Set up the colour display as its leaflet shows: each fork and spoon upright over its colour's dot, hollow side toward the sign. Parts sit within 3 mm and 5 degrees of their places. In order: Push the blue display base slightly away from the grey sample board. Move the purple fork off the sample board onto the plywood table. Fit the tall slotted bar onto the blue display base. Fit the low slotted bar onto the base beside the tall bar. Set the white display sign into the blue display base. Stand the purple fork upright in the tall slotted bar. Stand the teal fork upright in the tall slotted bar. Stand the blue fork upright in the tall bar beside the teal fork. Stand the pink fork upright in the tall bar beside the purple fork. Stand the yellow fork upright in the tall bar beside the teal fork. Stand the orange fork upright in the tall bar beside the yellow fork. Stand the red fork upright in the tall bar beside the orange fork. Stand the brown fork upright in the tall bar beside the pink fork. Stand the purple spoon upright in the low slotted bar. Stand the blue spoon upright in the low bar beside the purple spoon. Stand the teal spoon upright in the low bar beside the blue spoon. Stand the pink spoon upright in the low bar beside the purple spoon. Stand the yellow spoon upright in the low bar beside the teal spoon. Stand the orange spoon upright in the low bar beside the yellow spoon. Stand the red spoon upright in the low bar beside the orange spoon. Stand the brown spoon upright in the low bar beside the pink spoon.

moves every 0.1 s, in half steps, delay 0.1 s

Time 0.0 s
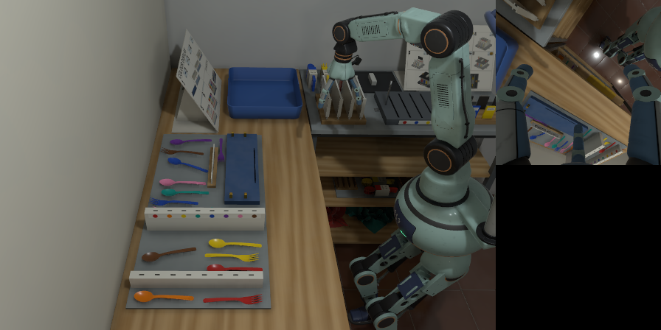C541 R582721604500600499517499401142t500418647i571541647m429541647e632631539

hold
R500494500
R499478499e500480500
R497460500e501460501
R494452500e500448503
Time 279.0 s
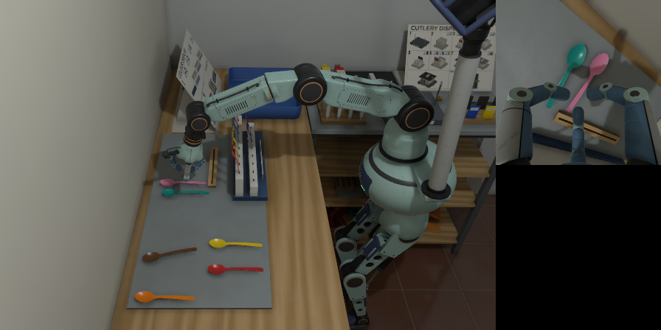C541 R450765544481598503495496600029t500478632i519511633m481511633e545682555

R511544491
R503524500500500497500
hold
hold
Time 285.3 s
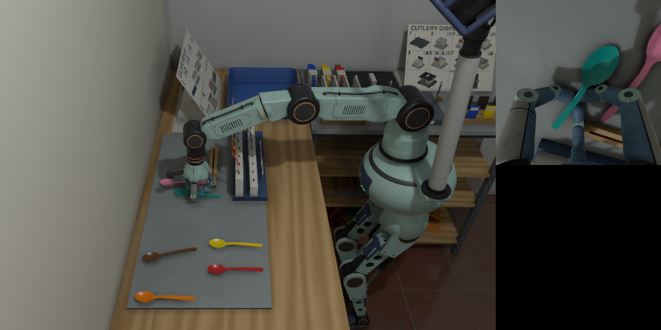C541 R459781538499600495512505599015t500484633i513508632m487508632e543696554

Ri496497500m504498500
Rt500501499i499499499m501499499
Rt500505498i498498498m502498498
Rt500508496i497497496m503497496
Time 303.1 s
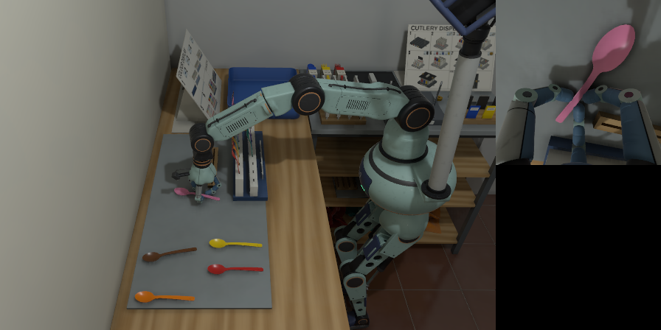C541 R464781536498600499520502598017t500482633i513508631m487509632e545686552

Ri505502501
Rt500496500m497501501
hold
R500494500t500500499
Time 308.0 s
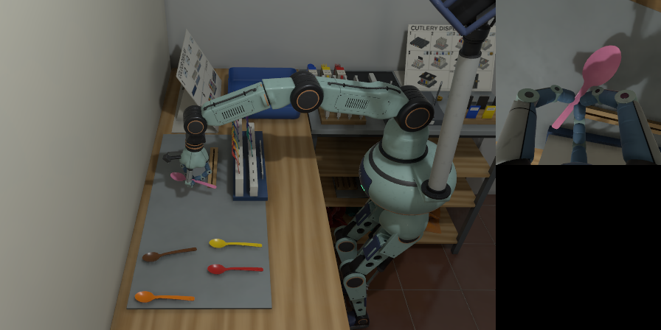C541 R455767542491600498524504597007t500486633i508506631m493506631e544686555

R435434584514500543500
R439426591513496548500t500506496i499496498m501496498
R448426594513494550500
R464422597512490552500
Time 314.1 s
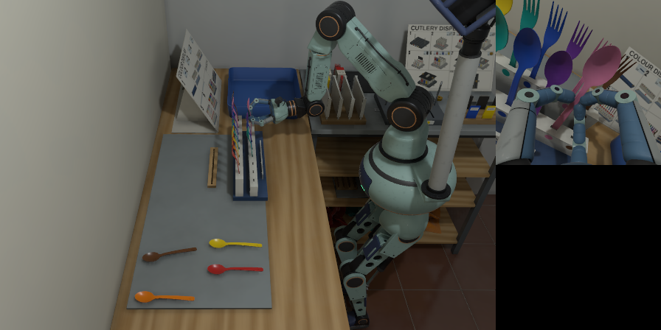C541 R503745607402514486485499599007t500486632i508506630m493506630e571650606

R500508500500498500500
R500512500
R500512500500498500500
R500512500
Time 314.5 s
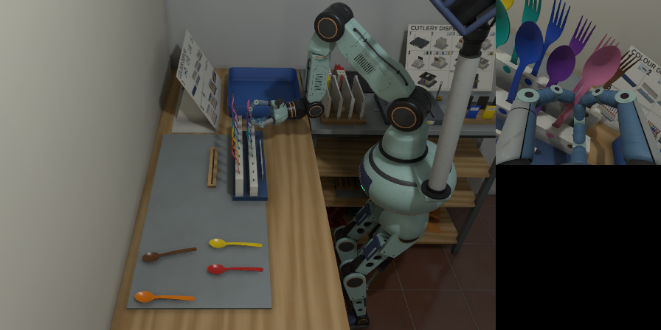C541 R503748607402515485484499599007t500486632i508506630m493506630e570652607

R500510500500498500500
R500512500
R500512500500498500500
R500512500
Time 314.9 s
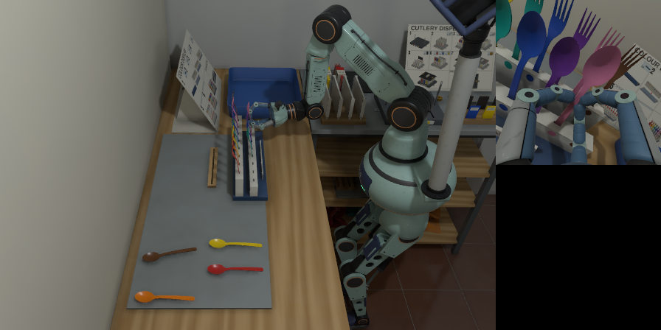C541 R503750607402514483483499599007t500486632i508506630m493506630e569654608

R500510500500498500500
R500510500
R500510500
R499508499
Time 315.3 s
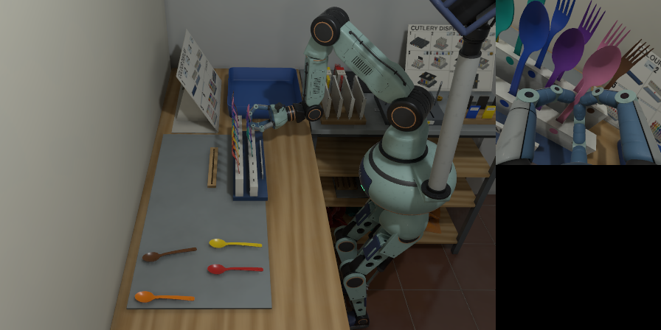C541 R503752607403514482482499598007t500486632i508506630m493506630e568657609

R499506499
R500506500
hold
R499502501
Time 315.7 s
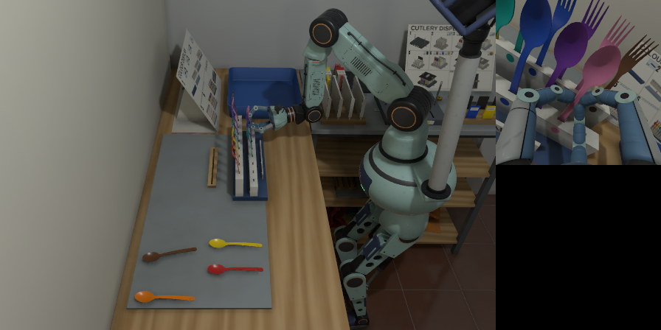C541 R503754607403514482482499598007t500486632i508506630m493506630e567658610

R500502500
hold
R500502500
hold
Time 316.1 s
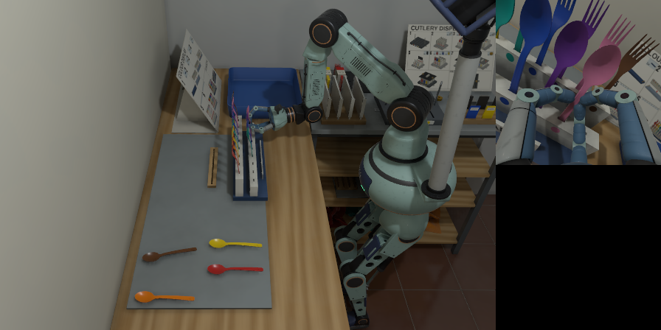C541 R503754607403514482482499598007t500486632i508506630m493506630e567658610

hold
Rt500503498i498498499m501498499
Rt500501500i500499500m500499500
Rt500498500i501501500m499501500
Rt500496500i503502500m497502500
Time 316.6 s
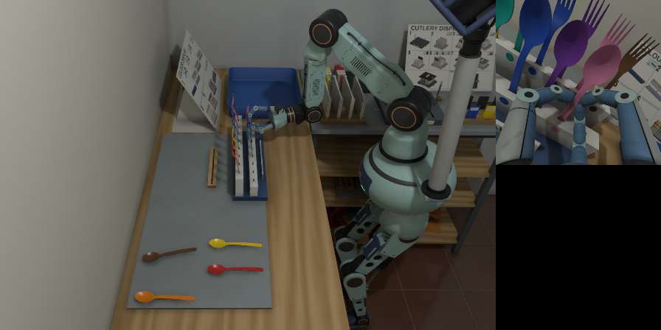C541 R503754607403515482482499598007t500485633i508507631m493507630e567658610

Rt500493500i507503500m492504500
Rt500494500i508503501m490504501
Rt500497500m492502502
Ri504501502
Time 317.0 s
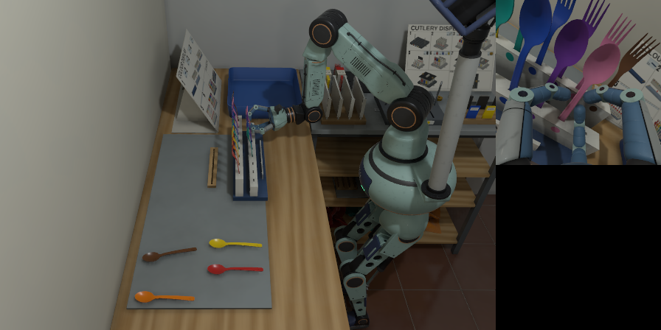C541 R503754607403515482482499598022t500478633i515509631m486510631e567659610

Rt500501500m497500502
Rm497500502
Rm496500502
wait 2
Rm496500501
R504500501
R517498502
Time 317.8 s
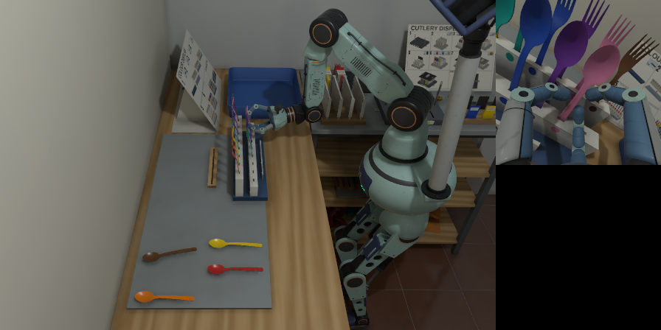C541 R503754607403515482482499598024t500479633i517510633m483510632e567658610

R531494507m496500501
R546490510m500501500
R553488511m502500500
R550488508
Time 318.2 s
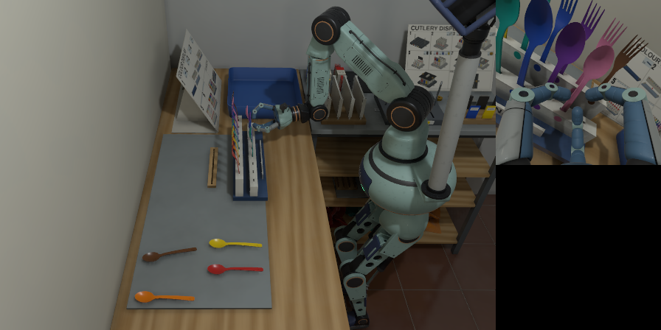C541 R509753608403515482482499598027t500479633i517510633m480510633e570657613

R538490509m502500499
R520496505
R504500501500498500500
hold
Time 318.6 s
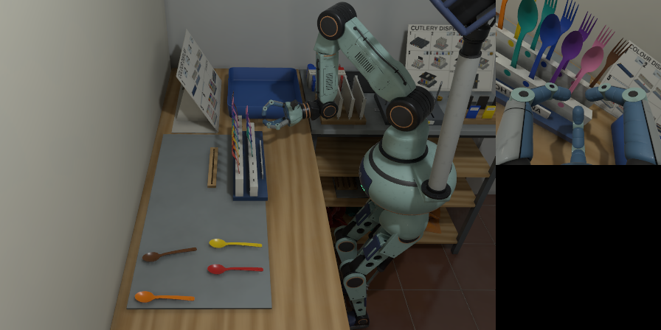C541 R517751610403514482482499598025t500479633i517510633m482510633e575655616

R500500500
hold
B500502500
B500506500
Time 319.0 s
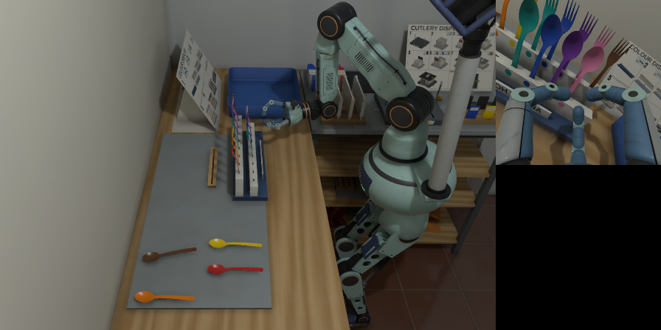C541 R517751610403515482481499598025t500479633i517510633m482510632e575655617

B500510500
B500513500
B500516500
B500520500
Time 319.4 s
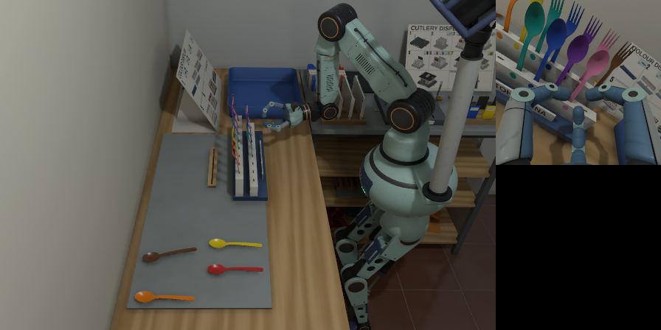C541 R517751606403514481481499598025t500479633i517510633m482510632e575655613

B500523499
B500526499
B500528500
B500530500
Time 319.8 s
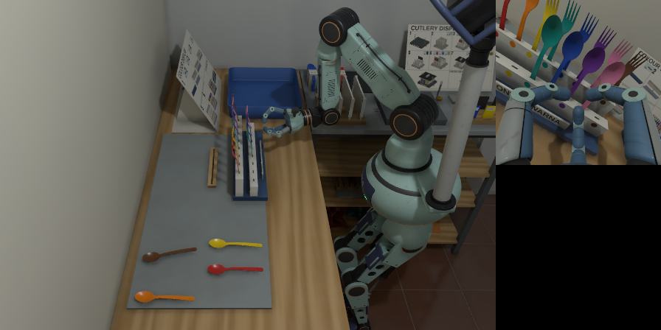C541 R517751597403514482481499598025t500479633i517510633m482510632e575655603

B500533500
B500535499
B500536499
B500537500
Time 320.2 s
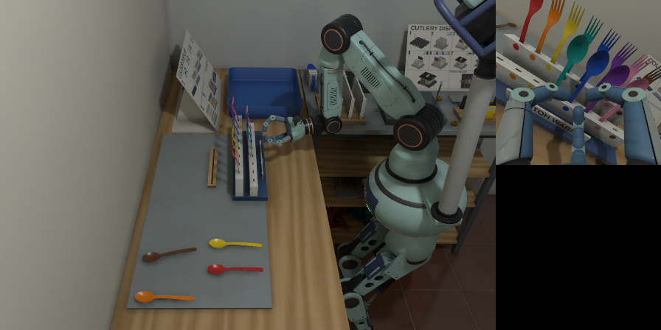C541 R517751583403514482481499598025t500479633i517510633m482510632e575655589

B500538500
B500539499
B500539499
B500539500
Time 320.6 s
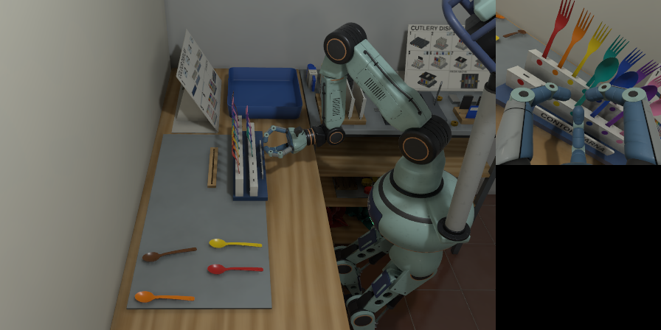C541 R517751566403514482482499598025t500479633i517510633m482510632e575655573

B500538500
B500537499
B500536499
B500534500
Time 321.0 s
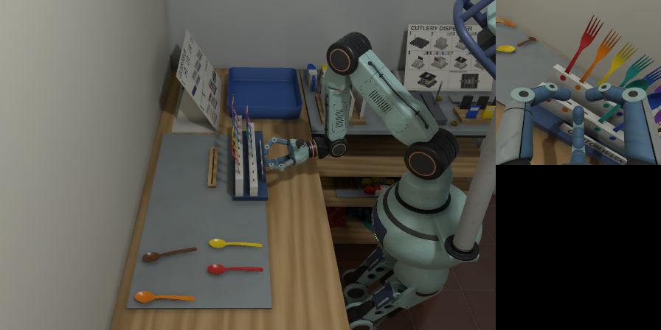C541 R517751550403515482482499598025t500479633i517510633m482510632e575655556

B500533500
B500531500
B500528499
B500526499
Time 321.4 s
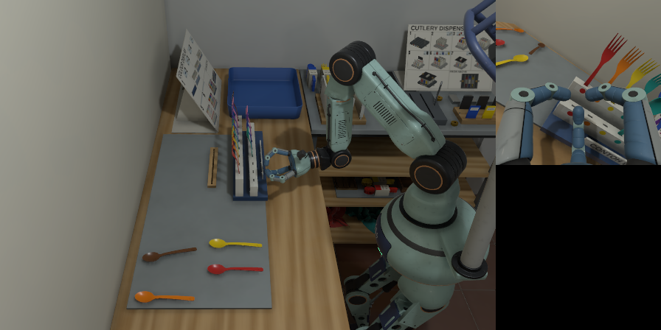C541 R517751535403515482482499598025t500479633i517510633m482510632e574655542

B500523500
B500520500
B500516500
B500513500
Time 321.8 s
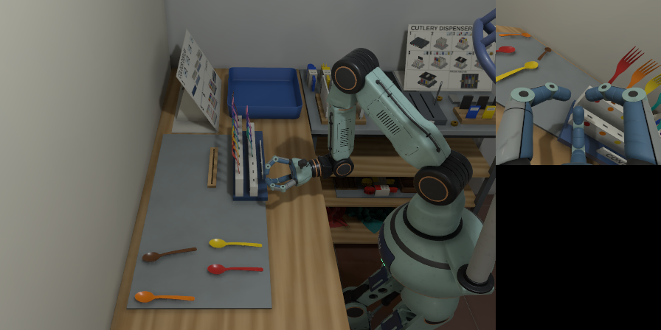C541 R517751526403515482482499598025t500479633i517510633m482510632e574655532

B500510500
B500506500
hold
hold
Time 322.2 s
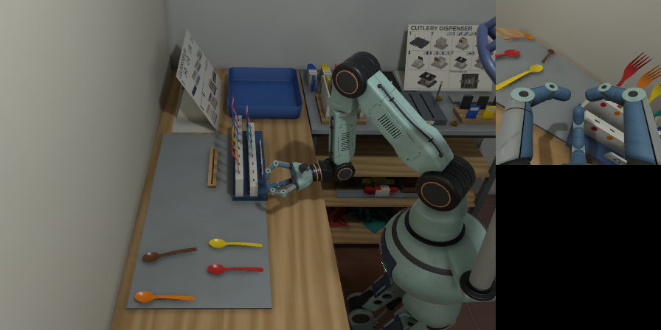C541 R517751520403515482482499598025t500479633i517510633m482510632e574655527

hold
hold
hold
R493510496503502491500
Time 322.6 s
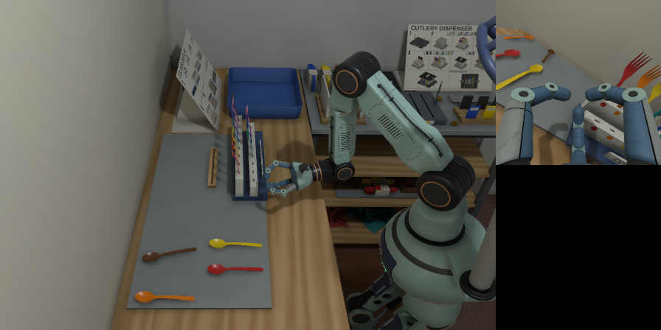C541 R517751521403515482482499598025t500479633i517510633m482510632e574655527

R483522492508506480500
R470534483512510467500
R461544477516512457500
R457550473517512450500
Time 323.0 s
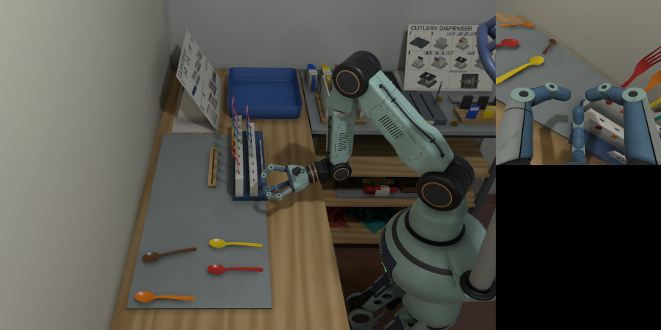C541 R514754520404525486484497599025t500479633i517510633m482510632e573651521

R454550470517514450500t500499500i502501500m499501500
R455540469514514450500
R459528467513514451500
R466518463510512452500m499500500
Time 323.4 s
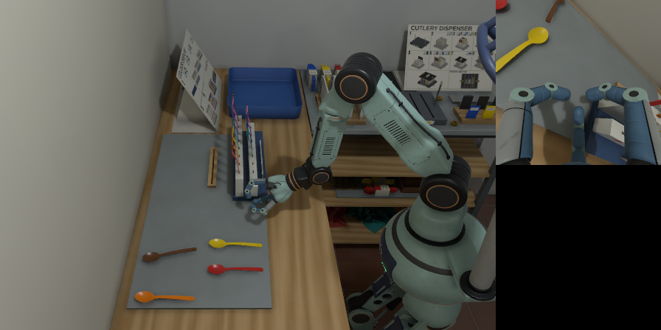C541 R504767513421561500492490599027t500478633i519511633m482511632e570644503

R469512457507508454500
R472506457504504455500
R473504456503504453500
R479498458501504455500
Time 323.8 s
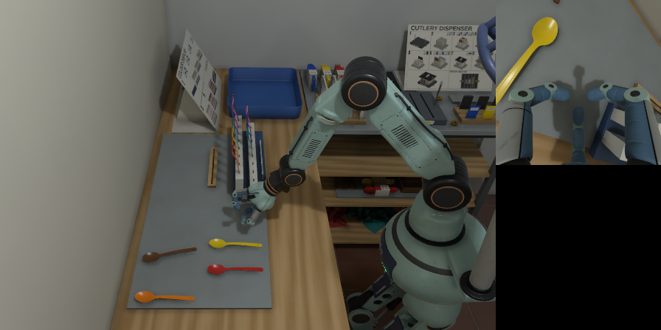C541 R497771505446584508494487599028t500478633i519511633m481511632e569641490

R484496455497506456500
R487492452491508456500
R488490451487512461500
R491492451485512467500
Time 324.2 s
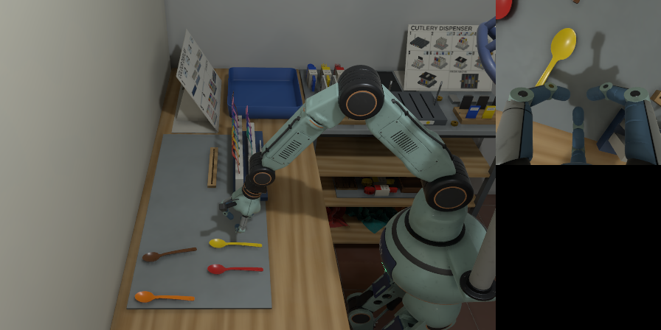C541 R494770495476597507495492600028t500478633i519511633m481511632e566644484

R494498456485510472500
R497510465487506479500
R498524476490504488500
R498530487494502495500
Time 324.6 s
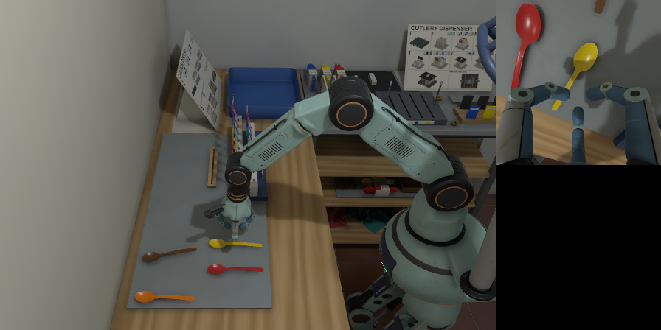C541 R493769485497600497501503600028t500478633i519511633m481511632e560650482

R501528496
R501518501
R500506503500500500500
R500500500
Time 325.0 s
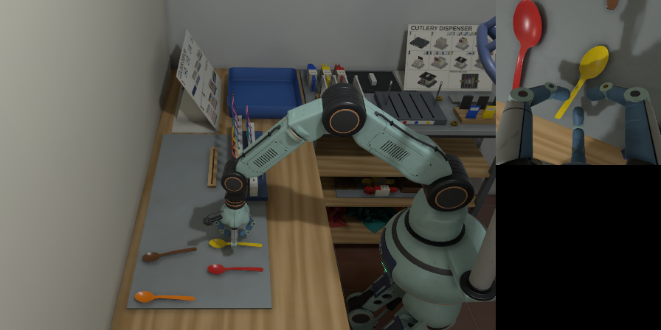C541 R493775483500600495502505600028t500478633i519511633m481511632e557654482

hold
hold
hold
R503510500
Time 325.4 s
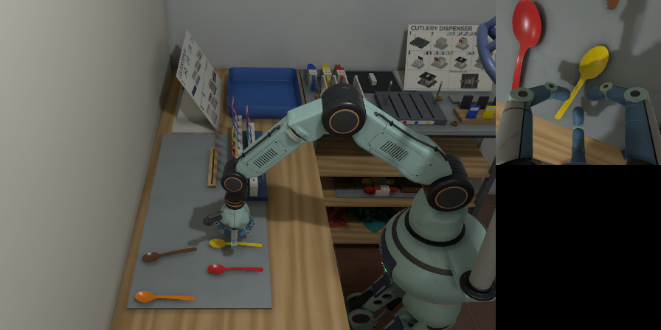C541 R493775483500600495502505600028t500478633i519511633m481511632e557654482

R504520498
R504524498
R501520499
R500514500
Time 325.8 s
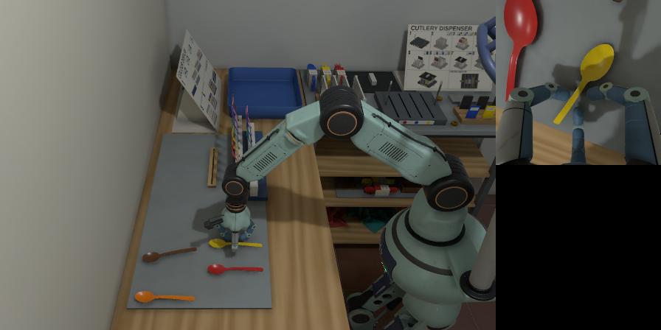C541 R494779483500600495502505600028t500478633i519511633m481511632e556656482

R500510500t500505500i496498500m504498500
R500508500
R500506500t500505500i496498500m504498500
Rt500504500i495497500m504498500
